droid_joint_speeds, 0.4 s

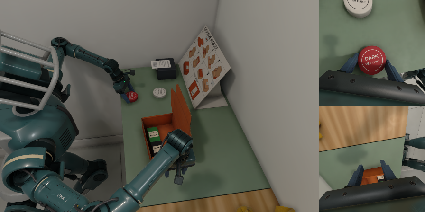R joints 110 47 -95 84 -73 97 -53, 510 -260 182, 1 11 -99, -100 -2 -1, 50. L joints 105 89 -115 125 79 -57 14, 406 343 16, 39 -18 -91, -41 -91 0, 74. Torso joints 256. Base. Camera 360 -712 991, 14 69 -71, 98 -19 1

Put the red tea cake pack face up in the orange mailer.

[0.00, 0.00, 0.00, 0.00, 0.00, 0.00, 0.00, 0.55, 0.15, 0.00, 0.24, 0.04, 0.23, -0.33, 0.01, 0.36, 0.000, 0.000, 0.000, 0.000]
